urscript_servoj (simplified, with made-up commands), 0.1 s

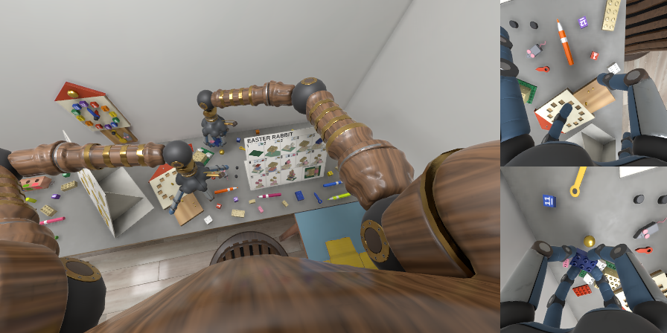R joints 10 78 -104 73 81 -73 -57, 722 64 92, 1 0 -100, -55 84 0, 43, tips 0 -31 178, 23 0 175, 0 32 179, -24 1 176. L joints 51 81 -114 139 65 -82 127, 413 150 157, 0 0 -100, -82 -57 0, 77, tips 0 48 179, 146 0 158, 0 -48 178, -146 0 157. Torso joints 389. Base. Camera 103 -10 856, 48 -9 -87, -18 -98 0
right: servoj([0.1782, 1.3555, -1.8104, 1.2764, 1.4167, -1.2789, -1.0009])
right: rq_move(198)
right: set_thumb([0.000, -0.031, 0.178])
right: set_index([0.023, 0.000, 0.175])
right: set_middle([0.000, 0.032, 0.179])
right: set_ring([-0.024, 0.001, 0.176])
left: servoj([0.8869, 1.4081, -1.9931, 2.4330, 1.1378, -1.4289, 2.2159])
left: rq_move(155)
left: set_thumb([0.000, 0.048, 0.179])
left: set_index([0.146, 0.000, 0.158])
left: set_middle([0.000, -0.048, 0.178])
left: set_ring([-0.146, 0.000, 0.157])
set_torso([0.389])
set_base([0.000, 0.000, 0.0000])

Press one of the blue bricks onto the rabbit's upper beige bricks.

right: servoj([0.0986, 1.3459, -1.7786, 1.2290, 1.4146, -1.2920, -0.9905])
right: rq_move(218)
right: set_thumb([0.000, -0.002, 0.162])
right: set_index([-0.004, -0.001, 0.158])
right: set_middle([0.004, -0.011, 0.151])
right: set_ring([0.006, 0.001, 0.157])
left: rq_move(154)
left: set_middle([0.000, -0.049, 0.178])
left: set_ring([-0.147, 0.000, 0.156])
set_base([0.000, 0.000, -0.0002])
